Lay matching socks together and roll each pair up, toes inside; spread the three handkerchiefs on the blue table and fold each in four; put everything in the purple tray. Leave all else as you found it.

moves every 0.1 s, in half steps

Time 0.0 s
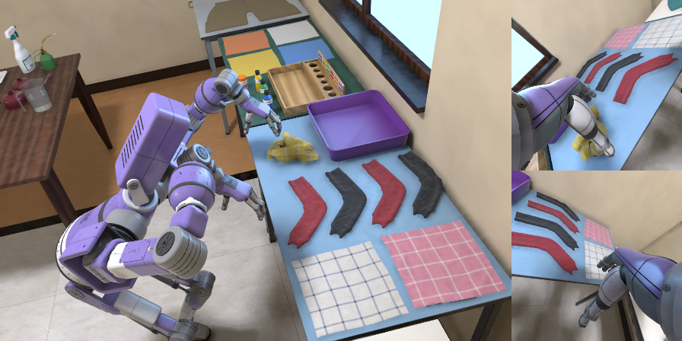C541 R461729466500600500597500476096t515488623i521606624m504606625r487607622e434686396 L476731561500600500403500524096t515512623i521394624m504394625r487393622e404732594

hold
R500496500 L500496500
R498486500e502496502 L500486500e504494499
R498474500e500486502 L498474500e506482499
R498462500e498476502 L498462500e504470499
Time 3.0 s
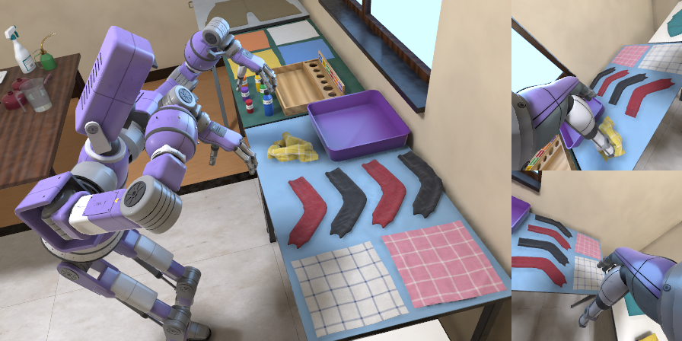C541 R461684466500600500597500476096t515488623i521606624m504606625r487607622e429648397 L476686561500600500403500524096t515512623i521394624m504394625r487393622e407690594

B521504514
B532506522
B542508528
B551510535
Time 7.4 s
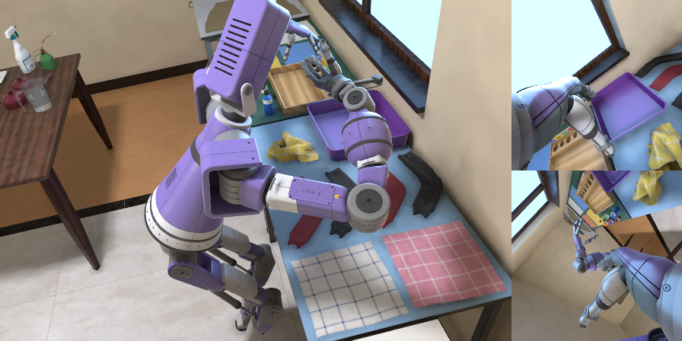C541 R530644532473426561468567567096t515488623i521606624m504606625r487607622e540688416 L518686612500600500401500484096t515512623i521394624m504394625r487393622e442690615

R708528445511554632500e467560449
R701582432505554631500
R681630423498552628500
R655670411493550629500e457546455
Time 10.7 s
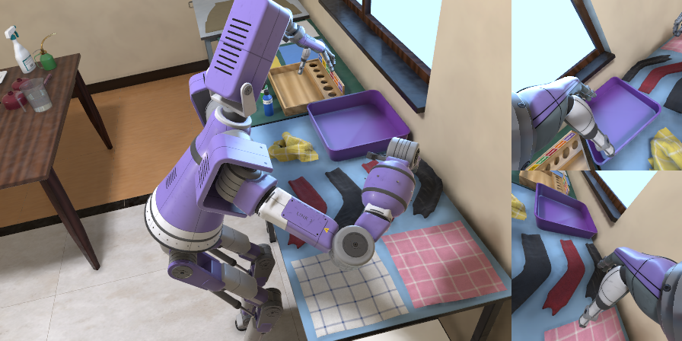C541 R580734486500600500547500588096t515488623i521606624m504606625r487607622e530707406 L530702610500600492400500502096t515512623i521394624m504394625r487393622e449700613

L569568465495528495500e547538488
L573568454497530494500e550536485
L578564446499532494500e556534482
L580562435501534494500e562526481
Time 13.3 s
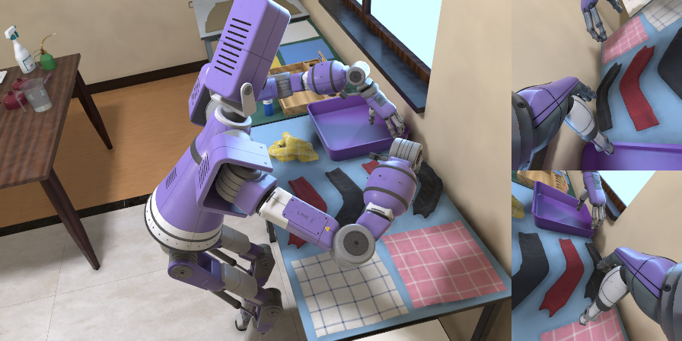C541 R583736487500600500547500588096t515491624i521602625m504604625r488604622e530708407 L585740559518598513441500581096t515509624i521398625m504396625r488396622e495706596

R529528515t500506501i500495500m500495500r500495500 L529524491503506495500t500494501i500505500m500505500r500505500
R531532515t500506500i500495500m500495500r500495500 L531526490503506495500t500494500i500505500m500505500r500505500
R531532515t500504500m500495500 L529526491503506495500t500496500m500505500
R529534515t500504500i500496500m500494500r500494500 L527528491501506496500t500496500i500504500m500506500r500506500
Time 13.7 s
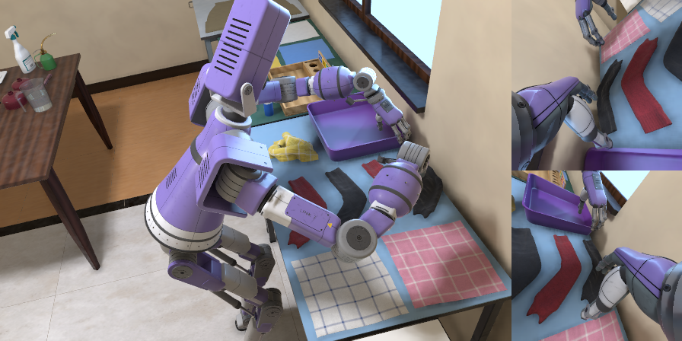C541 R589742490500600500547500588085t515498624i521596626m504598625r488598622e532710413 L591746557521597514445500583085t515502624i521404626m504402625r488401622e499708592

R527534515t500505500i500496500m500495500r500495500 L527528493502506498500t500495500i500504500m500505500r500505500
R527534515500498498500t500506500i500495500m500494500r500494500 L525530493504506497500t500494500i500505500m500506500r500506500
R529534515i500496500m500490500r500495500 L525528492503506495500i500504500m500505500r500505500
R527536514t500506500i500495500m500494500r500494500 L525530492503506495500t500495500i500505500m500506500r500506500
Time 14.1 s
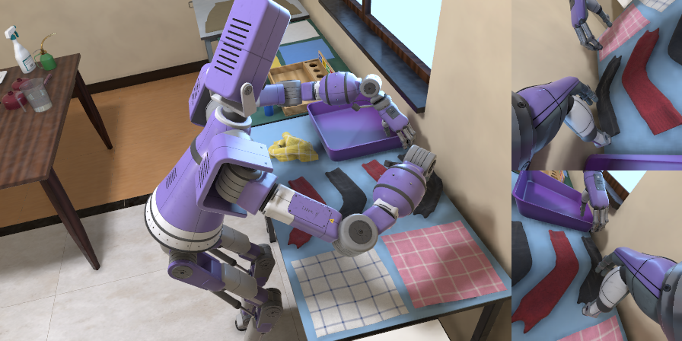C541 R595749493500600500546500589071t515503624i521591626m504589625r488591622e534712419 L596752556524596514449500586073t515497624i521409626m504409625r488408622e503710587

R525536514i500490500m500491500r500490500 L523530494501506496500t500496500i500510500m500510500r500510500
R525536514t500506500i500490500m500495500r500494500 L523532494501506496500t500494500i500510500m500506500r500506500
R525534514502500500500i500496500m500495500r500495500 L521532494501504496500i500504500m500505500r500505500
R523536514t500504500i500495500m500495500r500495500 L521532494502502498500t500496500i500505500m500505500r500505500
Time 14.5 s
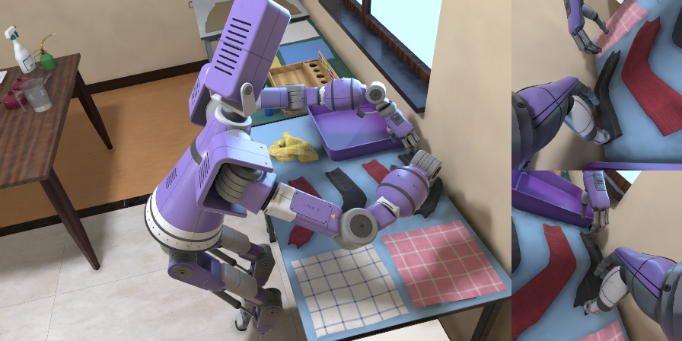C541 R600757496500600500546500589058t515509624i521582626m504583625r488584622e535713425 L601758555527595514452500588058t515491625i521418626m504416625r488416622e506712582

R521538513t500504500m500495500 L520534496t500496500
R521540513t500504500i500495500m500495500r500495500 L520536498t500496500i500505500m500505500r500505500
R521540513t500504500 L518536499t500496500m500504500r500504500
R519538513t500504500i500498500m500498500r500497500 L518532499t500496500i500502500
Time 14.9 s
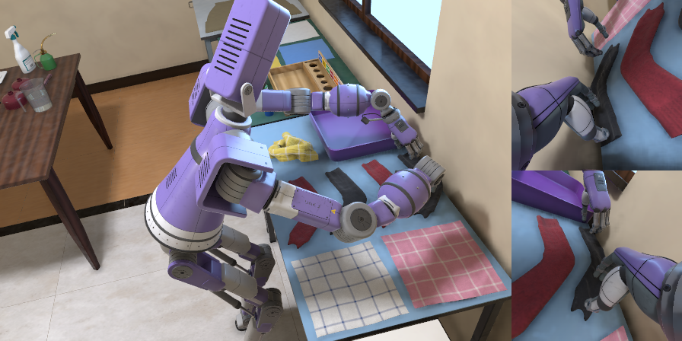C541 R604765499500600501546500589048t515514624i521577626m504577625r488578622e536715432 L605766554527595515452500588049t515486624i521423626m504422625r488422622e510713576

R514530510t499500500 L514526500t500496500m500502500
R509518506t500506499i500495499m500497499 L508518499t500496500i500503500
R505510503t500502500i500499500m500499500 L502510500t500499500i500501500
Rt500506500i500497500m500498500 L500504500t500499500
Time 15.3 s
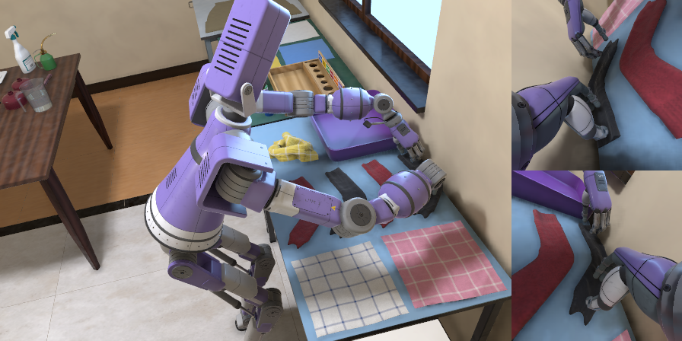C541 R606769500500600500546500589042t515518624i521574625m504575625r488577622e536715436 L607769554527595515452500588044t515483625i521425626m504424625r488423622e512713573

R500500500t500500501i500502500m500501500 Li500499500
Rt500499500m500501500
hold
R500506500 L502506502
R500514500 L503512504
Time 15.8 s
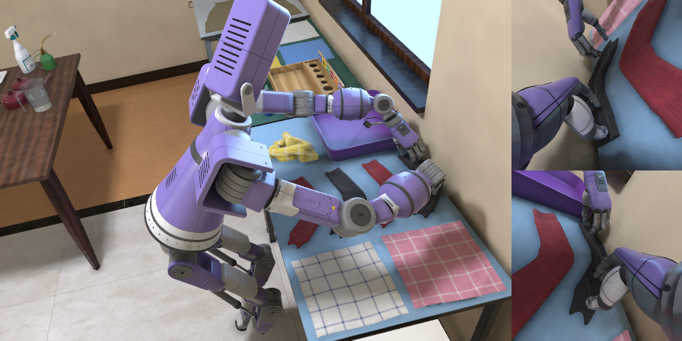C541 R606770500500600500546500589044t515517624i521576625m504576625r488577622e536715436 L607770554527595515452500588044t515483624i521424626m504424625r488423622e512713572

R500520500 L504512501
R500518500 L502508500
R500516500 L502506500
R500510500
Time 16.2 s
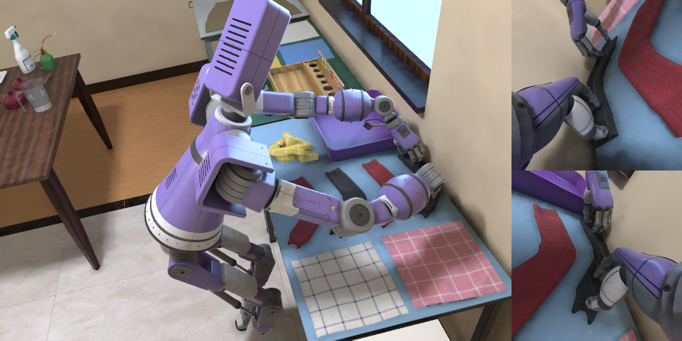C541 R606773500500600500546499589044t515517624i521576625m504576625r488577622e535717438 L607771554527595515452500588044t515483624i521424626m504424625r488423622e513713571

R500506500
R500506500 L500500502
R500506500 L500502502
R500506500 L502504502
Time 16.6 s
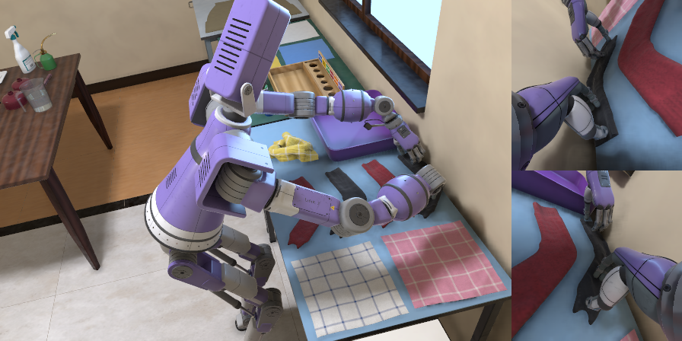C541 R606774500500600500546500589044t515517624i521576625m504576625r488577622e535717438 L607772555527595515452500588044t515483624i521424626m504424625r488423622e513713571

R500506500
R500506500
R500506500 L500502500
R500506500 L500504500
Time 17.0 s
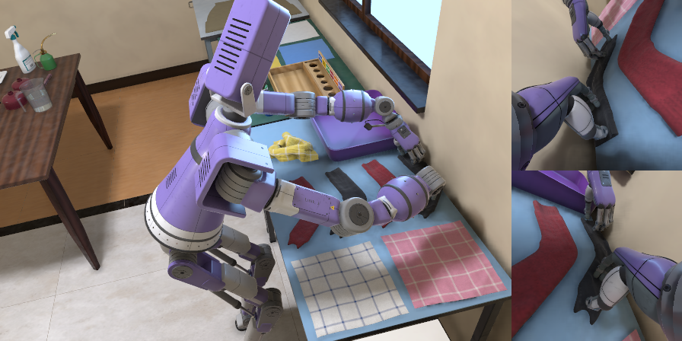C541 R606775500500600500546499589044t515517624i521576625m504576625r488577622e535717439 L608772555527595515452500588044t515483624i521424626m504424625r488423622e514713570

hold
hold
hold
L500504500
R500504500 L502510502
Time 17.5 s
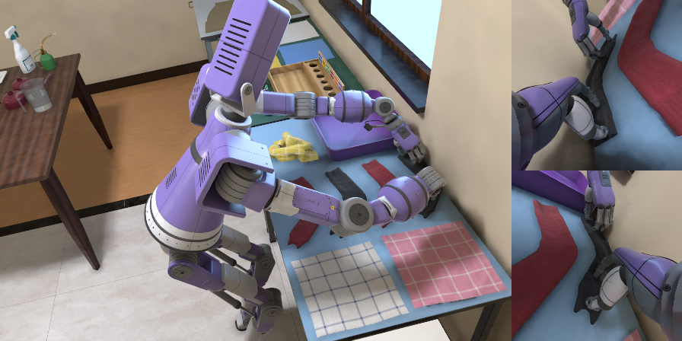C541 R606776500500600500546499589044t515517624i521576625m504576625r488577622e535717439 L608773555527595515452500588044t515483624i521424626m504424625r488423622e514713570

R500506500 L504514501
R500506500 L504510501
R498508500 L502506502
Rt500501500i500501500
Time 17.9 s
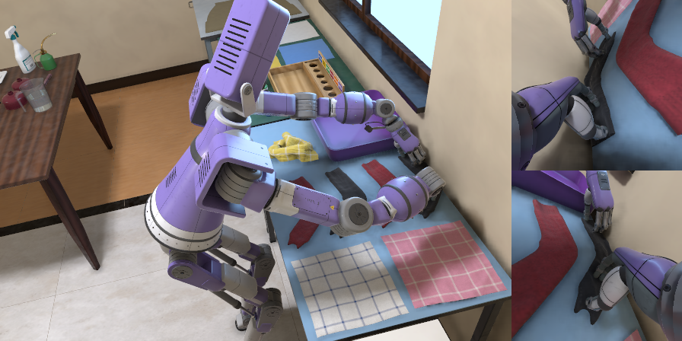C541 R606776500500600501546499589044t515517624i521575625m504576625r488577622e535718439 L608775555527595515452500588044t515483624i521424626m504424625r488423622e515713567

L502502500
R500506498 L502502500
Ri501501501 L502504500
Rm499501501 L502504502
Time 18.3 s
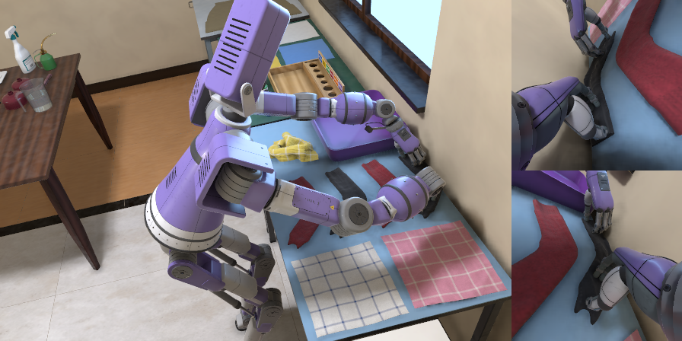C541 R606776500500600501546499589044t515517624i521576625m504576625r488577622e535718439 L608775555527595515452500588044t515483624i521424626m504424625r488423622e515713567

hold
Rt500501500
Ri500502500 L500504502
Li500499500
L502504502
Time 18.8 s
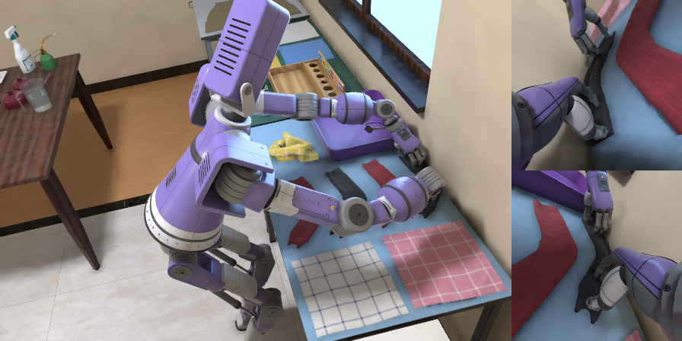C541 R606776500501600501546499589044t515517624i521576626m503576625r488577622e535718439 L608776555527595515452500588044t515483624i521424626m504424625r488423622e516713566

hold
Rm501500500
L500506500
Li501500500
Rt500501501
Li501499500
hold
Rt500502500i500499500r500496500 Lt500498500i500501500r500504500
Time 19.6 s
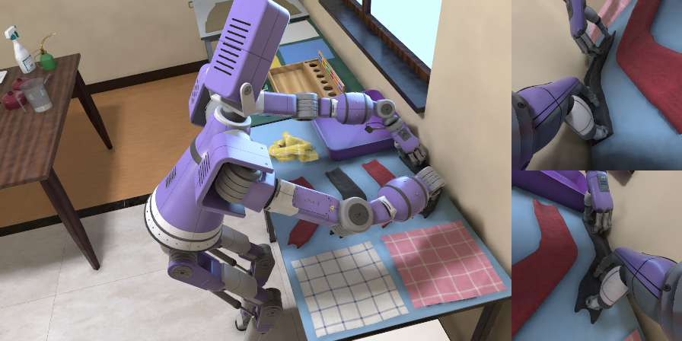C541 R606776500500600501546499589043t515518625i521577626m504576625r488577622e535717439 L609776555527595514452501588044t515483624i521424625m504424625r488423622e516713566

R500508502t501509498i500495499m500497499r500493500 L500504500498502498500t500491499i500505500m500502500r500506500
Rt501516497i500491499m500495499 L502506498t501482497i500510499m500505499
R500506502t502524494i499487498m500493499 L502506500496502499500t502473493i500516497m500509498r500504500
R500504502t502527491i499484496m500491498r500498500 L502504498496502499500t502473491i500517496m500510498r500504500
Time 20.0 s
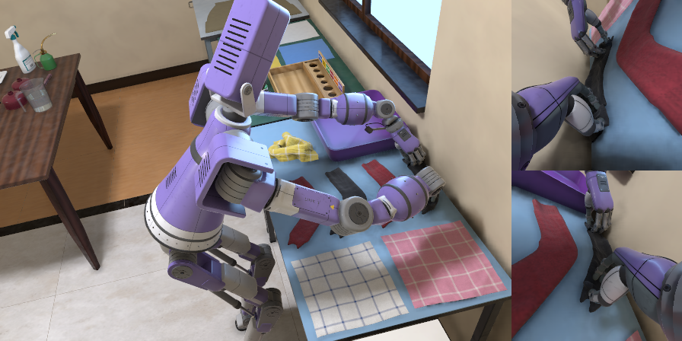C541 R606776500500600501546499589017t516536621i521566624m504571624r488570622e535717440 L609776555529595512453503588014t517462620i521436624m504430624r488430622e516713566

R500506502t502519494i499487497m500492499r500496500 Lt501482494i500513497m500509498r500505500
Ri500491498m500493499r500495500 L502504498t500493498m500507499r500506500
R500504502t500503500m500495500r500494500 Lt500499500i500505499m500504500r500506500
Rt500504499i500493499m500495500r500495500 L502504498t500498500i499506499m500503500r500506500
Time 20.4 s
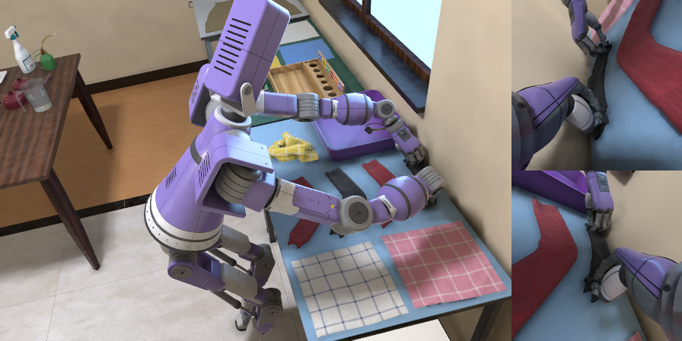C541 R606776501501600501546499589001t517546619i520560623m505563623r488564622e535717440 L609776555529595511453504588001t517455619i521440623m504438623r488436622e517712565

R502506502t500503500i500494499r500495500 L502504498t500499501m500502501
R502506502t500506498i500492498m500496500 L502504498t500494498i499508498m500503500r500503500
R500508502t500506498m500496500r500497500 Li500508498m500504500r500503500
R500508502t501512495i500489496m500495499r500497500 L502506498t501487494i500512496m500505498
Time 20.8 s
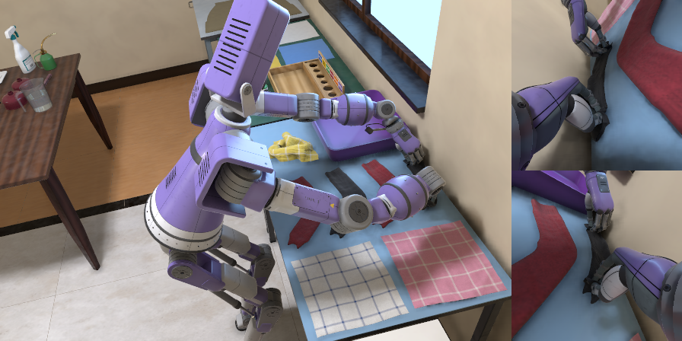C541 R606776501501600501546499589000t517545620i521559624m505559623r488560622e535717441 L609776554529595511453504588000t516455620i520441624m504441624r488441622e517712564

R500506502t501513495 L502506498m500505498r500502500
R500506502t501515493i499487495m500496498r500498500 L502506498t502484493i500513495m500505498r500502500
R501508504t501516493i499486495m500496499r500498500 L502506498i500514495
Ri499485495 L502506498t502484493m500505499
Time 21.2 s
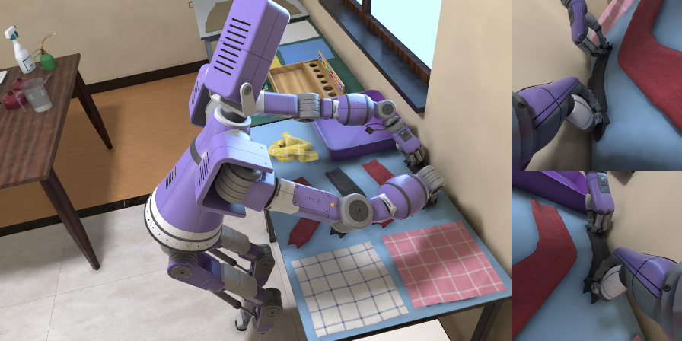C541 R606776502501600501546499589000t517546620i520559624m504557623r488557622e535717442 L610776554529595511453504588000t517455620i521441624m504443623r488443622e517712564

R502506502t502516492m500496499 L501506496t501483492i499515494r500501500
Rt502517491i500484494m500495498r500498500 Li499516494m501505498r500502500
Ri500484494 Lt501482492m501505498
hold
Rt502518492 Li498517494m500505498r500501500
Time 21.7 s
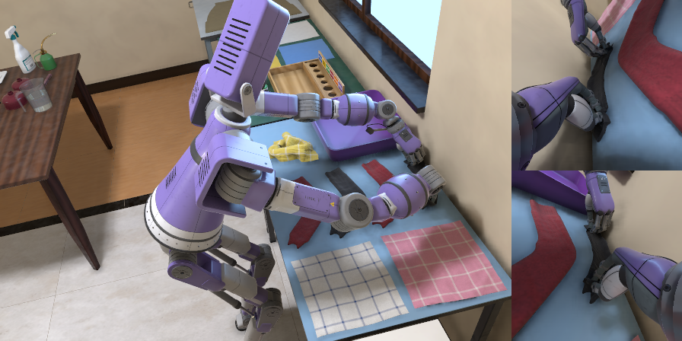C541 R607776502501600501546499589000t517547620i522559625m504555623r488555622e535717442 L610776553529595511453504588000t517454621i520441625m504444624r488445622e517712563

Ri498484494r500499500 Lt501482491m500506498r500501500
Lt501481491
Rt502518491i499482494m500495499r500499500 Li500518493m500506498r500502500
Rt502519490i500482493r500499500 Li501519493
Rr500499500 Lt502480490m500506497
R500508500t502520490i498482493m501494498r500498500 Lr500501500
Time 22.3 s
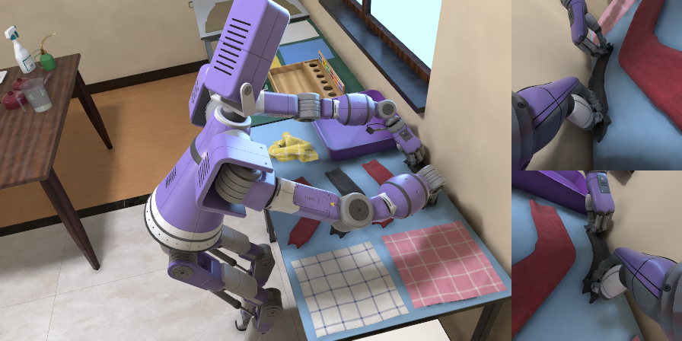C541 R607776502501600501546499589000t517547621i522558625m504554624r488553622e536717442 L610775553530595511453505588000t518454621i523442626m504446623r488447622e517712563

Lt501479490m501506498r500501500
hold
Ri498482492m500494497 Li496519492
Rt502521489r500499500 Lt501479489r500501500
R498504500 L498506500i497520492m500505497
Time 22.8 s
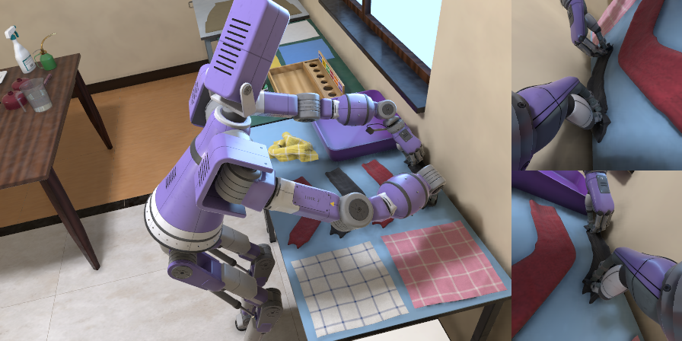C541 R607776502501600501546499589000t517546621i523558626m504554624r488552622e536717442 L610776553529595511453505588000t516454621i520441626m504447624r488448622e517712563

R496498501 L496498501
R492486499498498500500 L491486497502498502500
R485468497 L483470495505498503500
R481452497498500500500 L477456494505498503500
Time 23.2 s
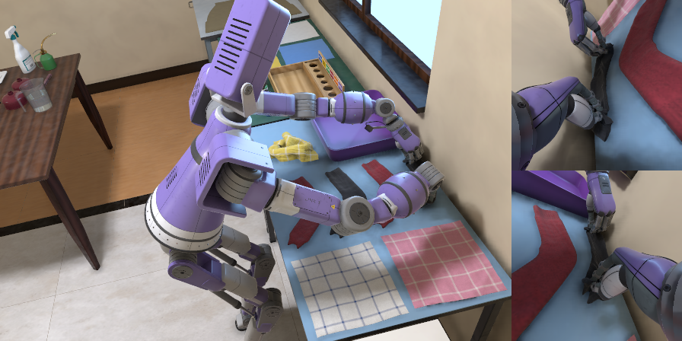C541 R605772502500600500546500589000t517547621i523558626m504554624r488551622e535717439 L608771553528595513452502588000t517454621i523441626m504448623r488449622e514714569

R475450496498500502500 L472452493505498503500r500501500
R473450497 L470454493
R469452495 L466452492
R466452494 L464454492
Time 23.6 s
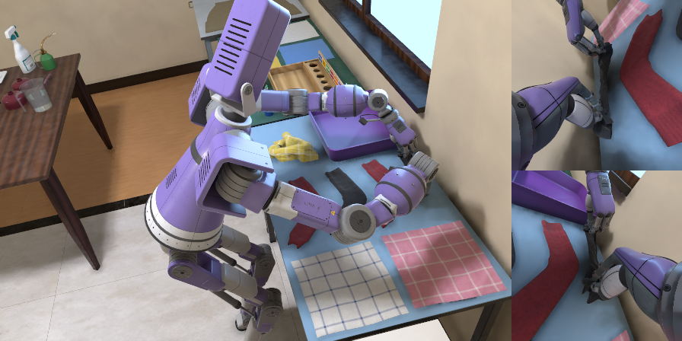C541 R599761501500600499546501589000t518547621i523558626m504554624r488551622e535716431 L601761551527595515452500588000t517454621i523441626m504448623r488450622e508715578

R462450493 L462450493
R458450493 L460452495
R456456494 L460456493500500502500
R454462492 L458462493
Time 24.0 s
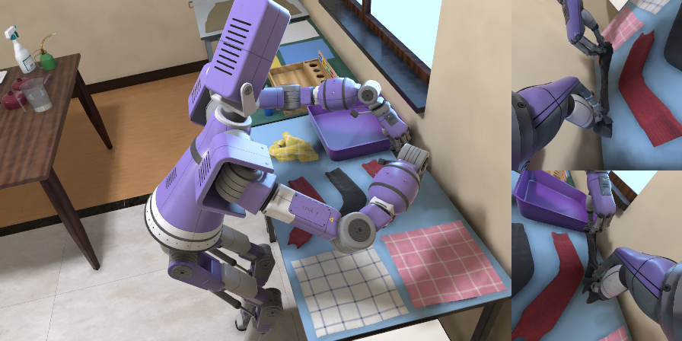C541 R590752499500600499546501589000t517547621i523558626m504554624r488551622e533715423 L593752550527595515452499587000t517454621i523441626m504448623r488450622e502714586

R454472490 L456472494
R452482492e490498467 L454482494e471494532
R450492493 L454492492497502505500
R452500492 L452498492495502507500
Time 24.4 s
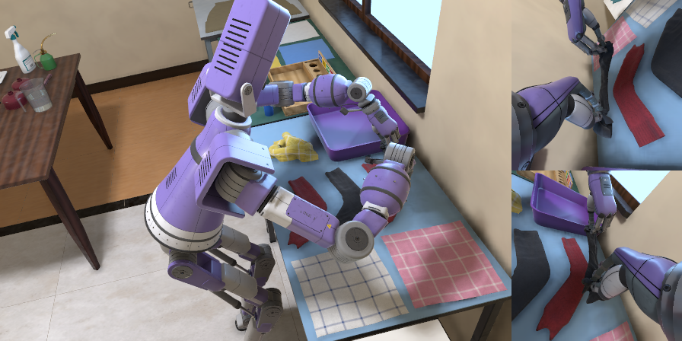C541 R580748497500600499546501589000t517547621i523558626m504554624r488551622e531715416 L583748548525596514452500588000t517454621i523441626m504448623r488450622e496713592

R450502491 L450502491495502509500
R447500489 L448500491495502509500
R443500490 L446500491495502509500
R441500490 L444500492495502509500
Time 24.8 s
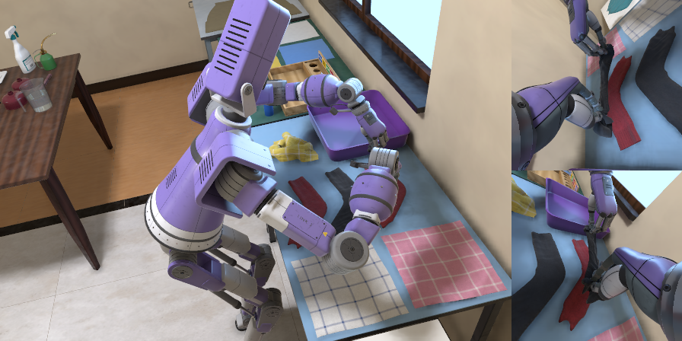C541 R569748495500600500546501589000t517547621i523558626m504554624r488551622e527717410 L572748546520597511453500588000t517453621i523441626m504448623r488450622e491713596

R441500490 L444500492495502509500
R441500490 L441500490495502509500
R443500488 L443500490495502509500
R448500491 L450500491495502509500
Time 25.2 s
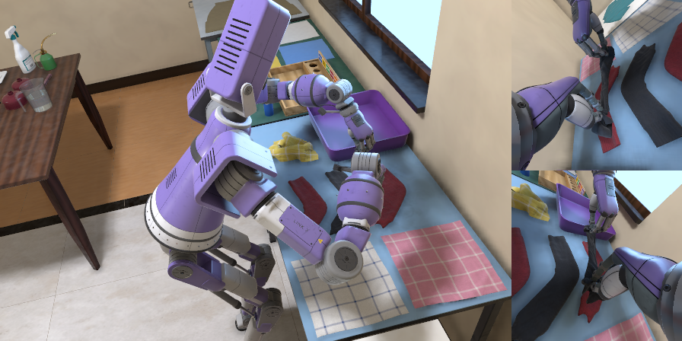C541 R558748493500600500546500589000t517547621i523558626m504554624r488551622e523718404 L562748544515599508454500589000t517453621i523441626m504448623r488450622e484713600

R462500493 L462500494
R477500496 L477500496499500504500
R491500497
hold
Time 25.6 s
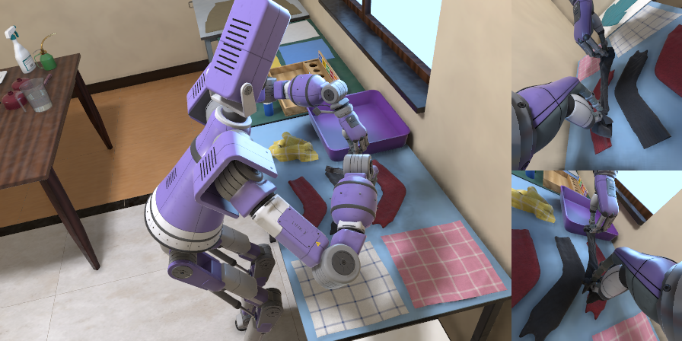C541 R553748492500600499546501589000t517547621i523558626m504554624r488551622e520719402 L556748543512599507454499589000t517453621i523441626m504449623r488450622e481712602

L500500500
hold
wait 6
R504504501 L506504501
R511508502 L511508502498502502500
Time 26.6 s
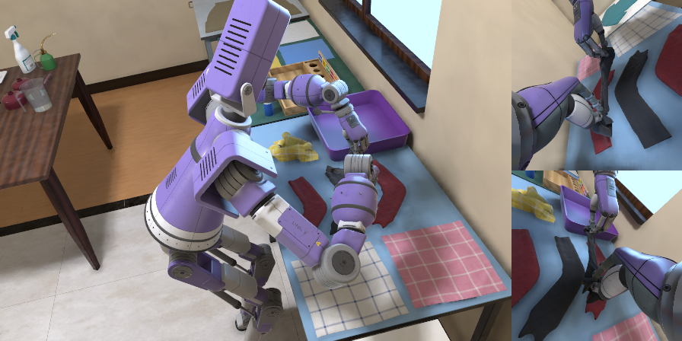C541 R553749492499600499545501589000t517547621i523558626m504554624r488551622e521719402 L557749543512599507455499589000t517453621i523441626m504449623r488450622e481712602

R519514503 L519514505497502505500
R523520504 L524518508495502507500
R521522504500500498500 L522520508495502507500
R514522501 L515520505497502507500
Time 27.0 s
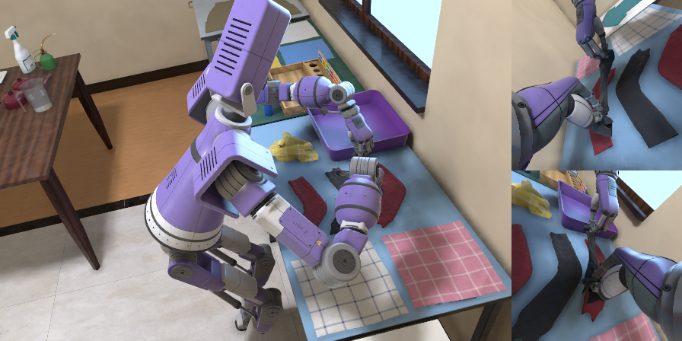C541 R558752493500600499545501589000t517547621i523558626m504554624r488551622e521720404 L561753544507600503456500590000t517453621i523441626m504449623r488450622e484714599

R504522501 L507520503497502505500
R496522499 L498520498
R486520499 L486520499500500502500
R479518496 L477518498
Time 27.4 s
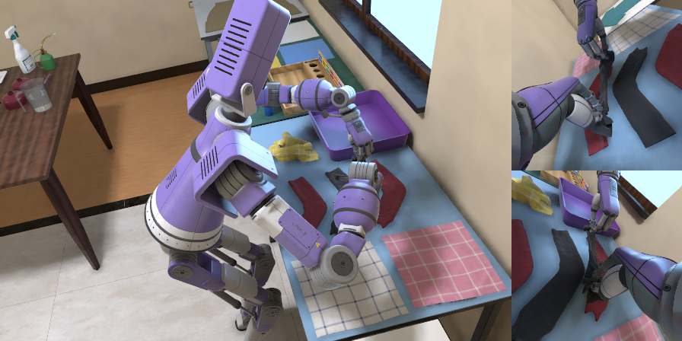C541 R556757493500600499545500589000t517547621i523558626m504554624r488551622e519722403 L559757544505600502457500590000t517453621i523441626m504449623r488450622e484715598

R472518493 L473518495
R470518493 L470518493
R472520493 L470520493
R475520494 L475520496
